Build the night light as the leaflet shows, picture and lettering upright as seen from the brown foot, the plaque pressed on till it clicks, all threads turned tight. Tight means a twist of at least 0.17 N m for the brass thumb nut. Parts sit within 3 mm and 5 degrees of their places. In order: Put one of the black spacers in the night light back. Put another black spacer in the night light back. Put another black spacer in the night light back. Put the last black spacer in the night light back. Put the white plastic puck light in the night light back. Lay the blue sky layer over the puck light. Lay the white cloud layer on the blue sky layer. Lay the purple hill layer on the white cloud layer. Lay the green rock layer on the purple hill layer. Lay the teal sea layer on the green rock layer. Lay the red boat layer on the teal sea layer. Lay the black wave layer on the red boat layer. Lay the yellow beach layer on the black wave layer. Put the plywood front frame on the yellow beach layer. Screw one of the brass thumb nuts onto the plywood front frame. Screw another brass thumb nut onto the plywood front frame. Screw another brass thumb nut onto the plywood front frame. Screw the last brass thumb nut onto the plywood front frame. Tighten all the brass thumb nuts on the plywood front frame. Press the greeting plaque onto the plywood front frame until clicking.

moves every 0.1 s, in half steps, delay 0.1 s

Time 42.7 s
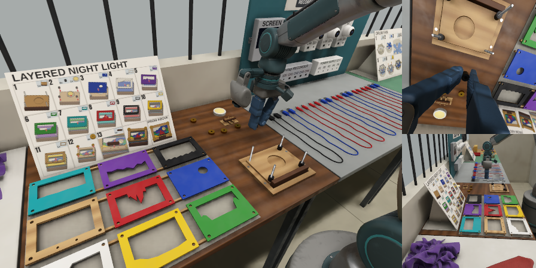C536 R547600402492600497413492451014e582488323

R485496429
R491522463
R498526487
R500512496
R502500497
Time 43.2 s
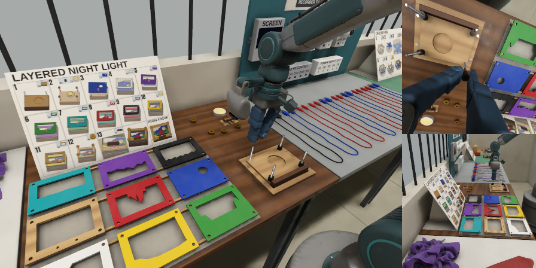C536 R543599384493600496413492451014e584486313

R501498498
hold
hold
R501510498
R499524497
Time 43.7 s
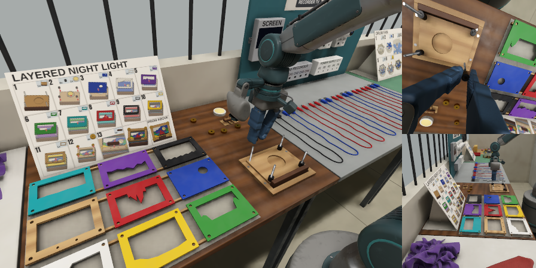C536 R543599384492600496413491451014e584486313

R499528497
R501522498
R501516498
R501512498
hold
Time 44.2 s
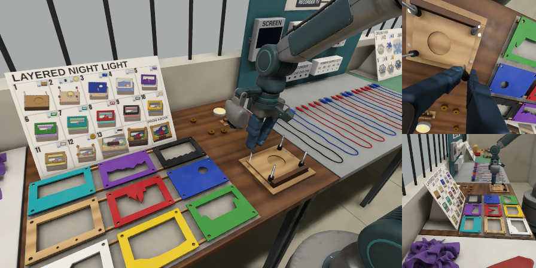C536 R543606383493600496413491451014e582487316

hold
hold
R501518498
R501538498
R501552498
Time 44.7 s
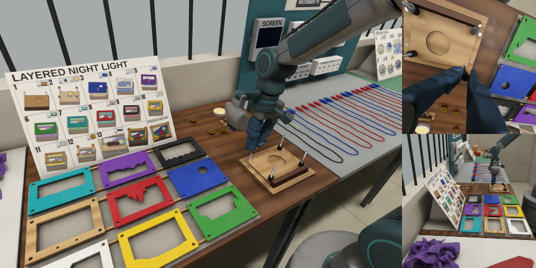C536 R543608383492600496413492451014e582487317

R501550498
R501542498
R502528497
R501512498
R501502498
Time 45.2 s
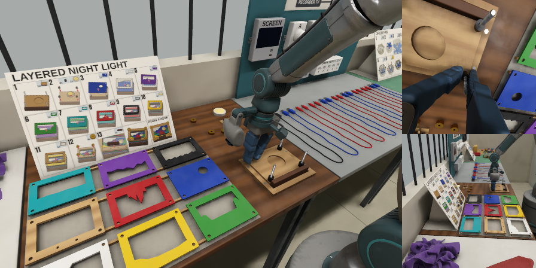C536 R543620383493600496413492451014e578489325

hold
hold
R501500498501500498510
hold
hold
hold
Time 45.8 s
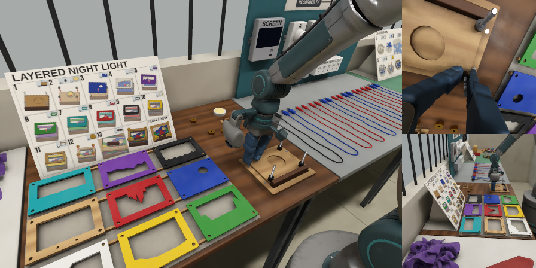C536 R543620383493600497413492451014e578489325

hold
hold
R499498497
R499496497
R499496497
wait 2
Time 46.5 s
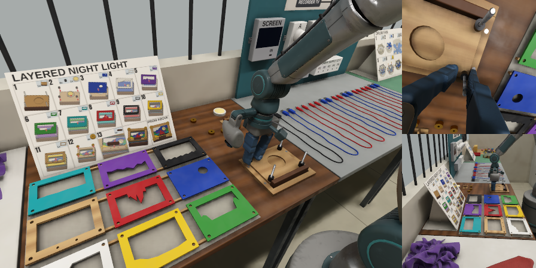C536 R543620383493600497413492451024e578489325

R500472500
R500444500
R501418498
R501410503500498500540
R492426530499492502540
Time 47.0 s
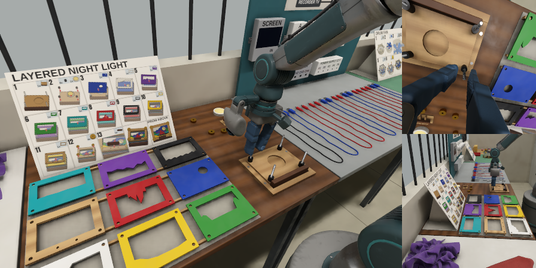C536 R543608383493600497413492451024e581487318

R484456560497488501540
R476488595498482499532
R470504616500478500500
R467512623500476500500
R468512623500476500500
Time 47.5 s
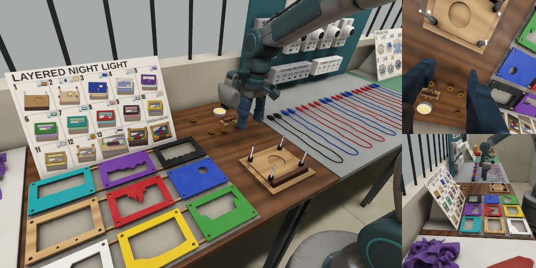C536 R537601405493600495421492439068e577491329

R467512625502476501500
R467512626501476501500
R467514625501474501500
R467514623501474501500
R468512621501476502500
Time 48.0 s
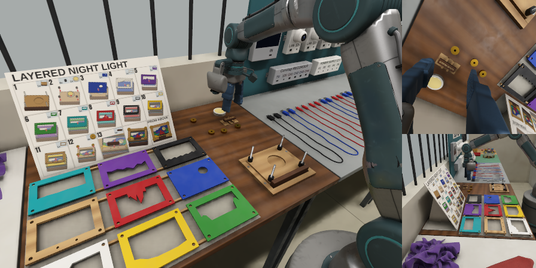C536 R528604438495600492438491422068e567508356

R472514612501480502500
R480530580503484500500
R489542545503490501500
R496530516
R500512504
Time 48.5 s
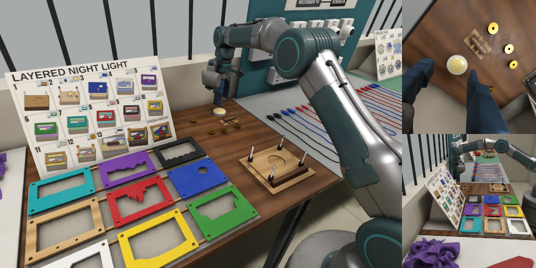C536 R523612460496600492450491414068e560533376

hold
R501500497
hold
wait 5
R503496498
hold
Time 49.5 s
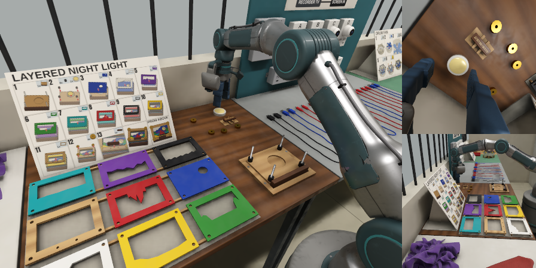C536 R523613460495600492449491414068e560534377

hold
hold
R501516495
R502532492
R500540493
R501536495
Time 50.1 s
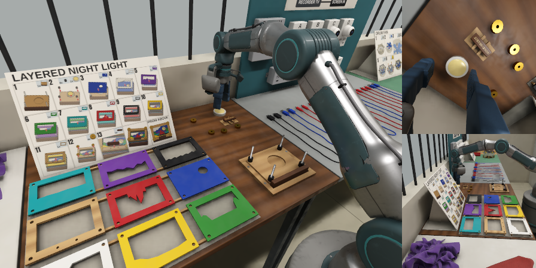C536 R523616459495600492449491414068e560534377

R503530498
R504522500
R503510501
hold
hold
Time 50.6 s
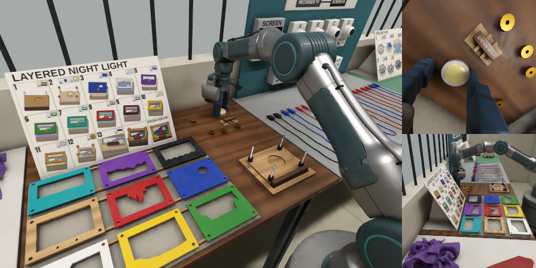C536 R523624459495600492449491414068e560535378

R501496497500500500460
R501496497500500500460
R502498499500500500460
R502498499501500502460
R502498499501500502490
R501498497500500500490
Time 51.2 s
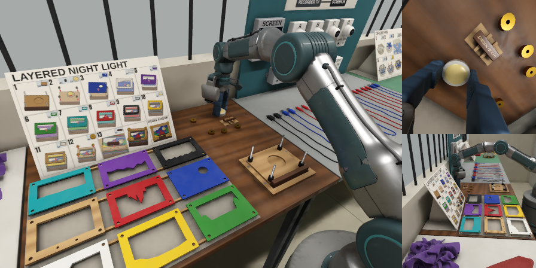C536 R523624459495600493449491414052e560535378

R501498497500500500490
hold
hold
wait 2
R503474498
R502448496
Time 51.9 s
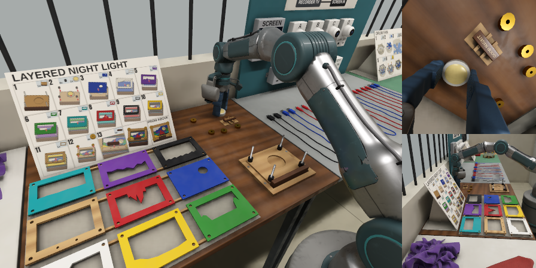C536 R523624459495600492449491414052e560535378

R506426487
R514426473500502500500
R532440440500508500500
R548458409500512500500
R556468390500514500500
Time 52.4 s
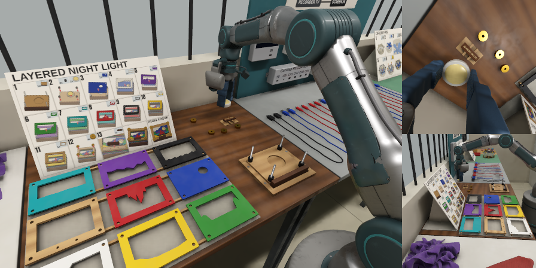C536 R527608450494600493446491416052e563523370

R558474385499514498500
R560476386497516499500
R558476386497516500500
R558476386497514500500
R558476385499514498500
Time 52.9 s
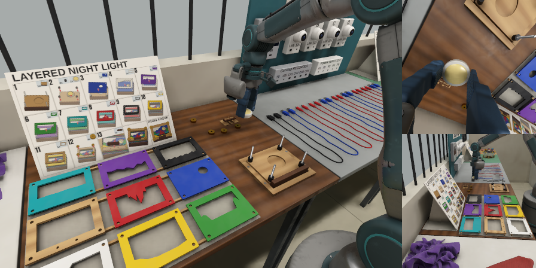C536 R542602421493600494435491424052e574499345

R559476385499514498500
R557476385499514499500
R556478388497514500500
R553480395496514499500
R541496421497510497500
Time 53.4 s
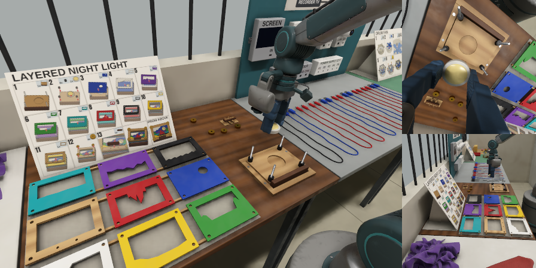C536 R557597391492600495426491433052e585487317

R525512450499508499500
R514530475
R506540487
R502552494
R500556497
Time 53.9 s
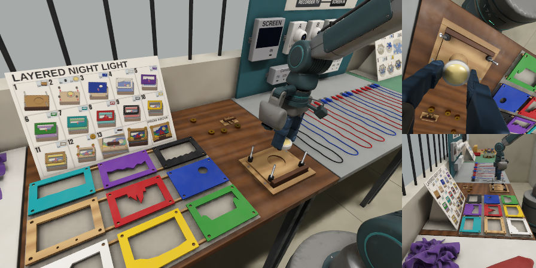C536 R562603381493600495423491437052e588485309

R501542498
R501516498
hold
R500498497
hold
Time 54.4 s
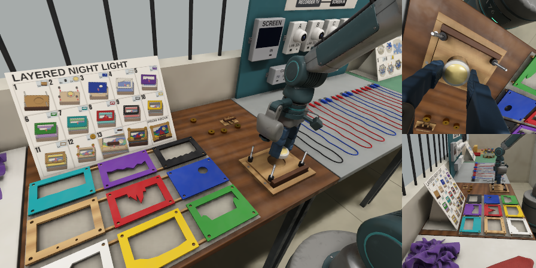C536 R562611381493600495423491437052e587486314

hold
hold
R501510498
R503524500
R503532500
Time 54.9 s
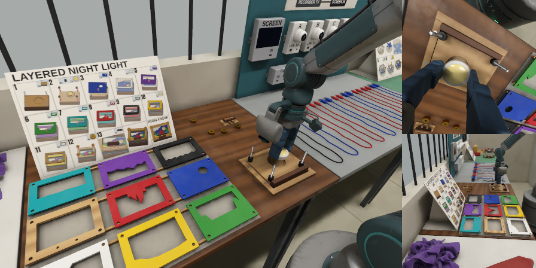C536 R562613381493600495423491437052e587486315

R500530500
R500522497
R500514497
R501510498
R501510498
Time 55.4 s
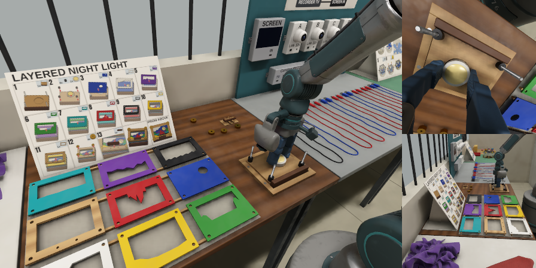C536 R562619381493600495423491437052e585487320

hold
hold
hold
R500500500499500502510
hold
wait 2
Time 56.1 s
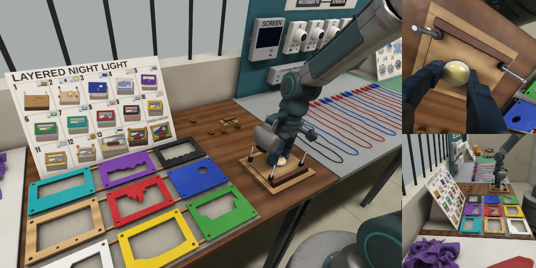C536 R562620381493600495423491437052e585488321

R500500497
hold
R500498497
R498496496
hold
hold
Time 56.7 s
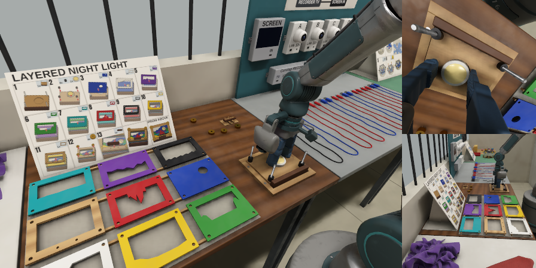C536 R562620381493600495423491437062e585488321

hold
hold
hold
R500498500
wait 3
R500476497
R500450497
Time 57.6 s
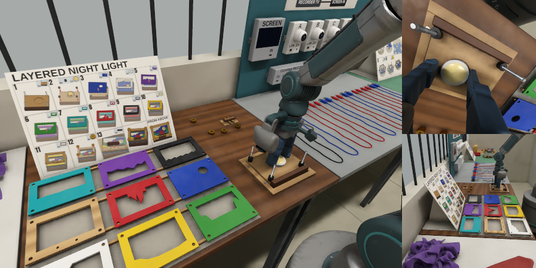C536 R562620381493600494423491437062e585488321

R498426499
R496418499498502499470
R483426499495510496500
R468446498492524494500
R444470497483548492500
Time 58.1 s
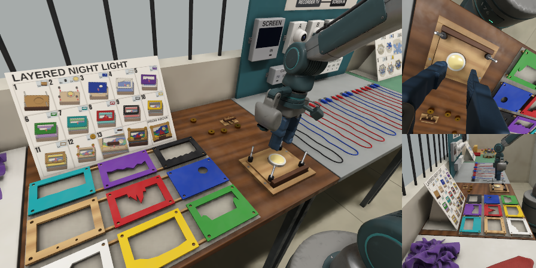C536 R559602381494600494420491441034e588485310

R423486495475572490500
R407498495468582492500
R402504494467584496500
R397506496467586503500
R394504495468586509500
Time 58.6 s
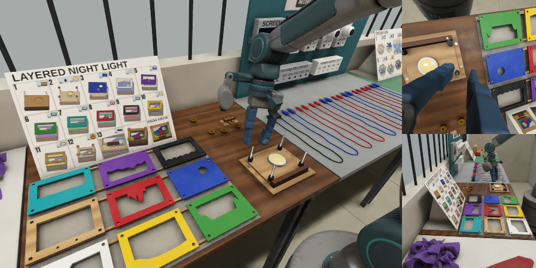C536 R537600380489596474401490506032e580488322

R393504498469586514500
R394504498474586518500
R397504500477584521500
R404504503480578525500
R426508504486562520500
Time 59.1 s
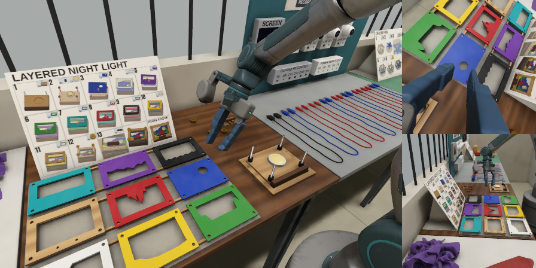C536 R512601380458586471430490570032e575492330

R452518504493544515500
R476536503498524510500
R493548500
R500536500
R503514499
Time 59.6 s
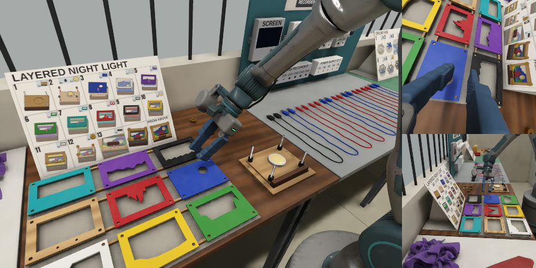C536 R500610381441578482459490590032e572493332

R504502497
hold
hold
hold
R503516499
R504532497
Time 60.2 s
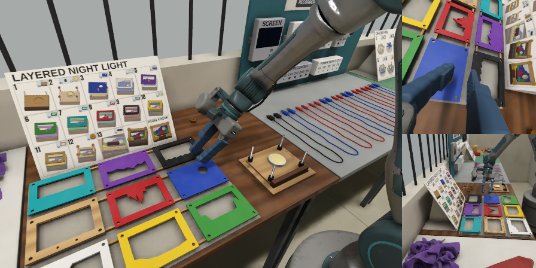C536 R500611381440578482459489590032e571494334

R504534498
R504528497
R501524498
R501522498
R501512498
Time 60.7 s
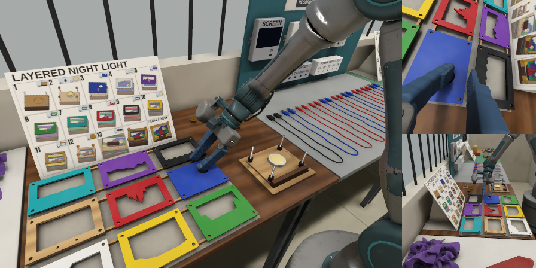C536 R500619381440578482459489590032e569497338

hold
hold
R503496499500500500468
hold
R501498498
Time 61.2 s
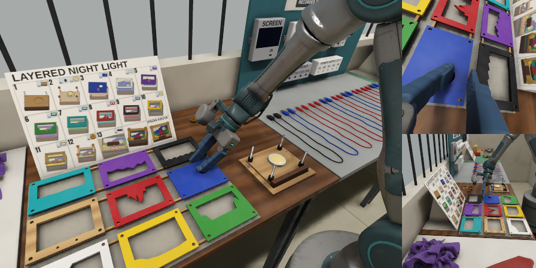C536 R500621381440578482459489590031e568497340

hold
hold
hold
R503476499
R503452499
R505430498
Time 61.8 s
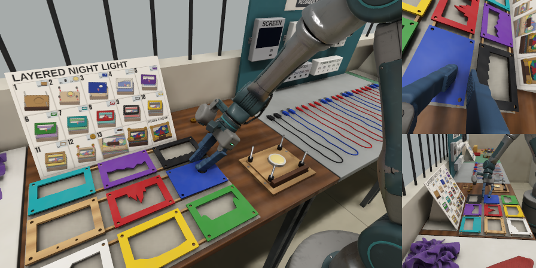C536 R500620381440578482459490590025e568497339

R512422500
R533426507
R558440514
R586458523
R604472527
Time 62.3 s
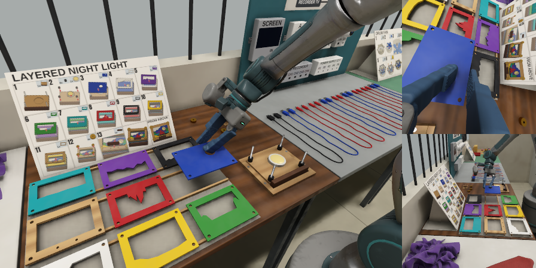C536 R507602382440578482459489590025e577491328

R614478530
R617480529
R615478528
R615478528
R614480530
